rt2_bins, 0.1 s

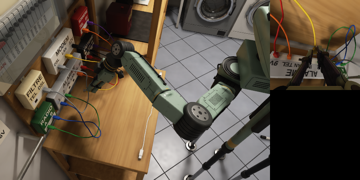R 812 130 160, 52 22 -83, -38 93 1, 14. Base. Camera 540 638 873, 9 -60 -79, -97 -22 6

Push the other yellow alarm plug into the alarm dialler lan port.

0 134 122 128 128 128 109 255 128 128 128
